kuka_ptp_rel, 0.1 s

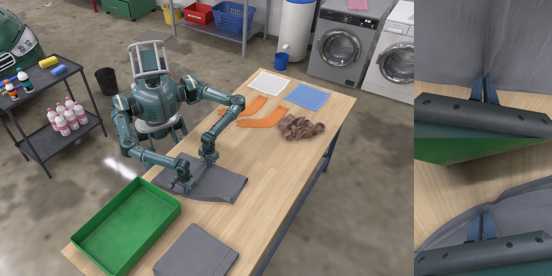R joints 89 8 -97 55 -87 83 -74, 577 -43 16, 1 1 -100, -85 -52 -1, 5. L joints 91 38 -99 102 89 -81 5, 456 142 17, 1 -1 -100, -85 -52 0, 5. Torso joints 288. Base. Camera 1529 -287 1350, -67 27 -69, 41 91 -4

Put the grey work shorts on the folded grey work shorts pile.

R: PTP_REL {A1 -0.06, A2 0.11, A3 -0.05, A4 0.35, A5 -0.06, A6 -0.10, A7 0.24}
R: GRIP(0.0)
L: GRIP(0.4)
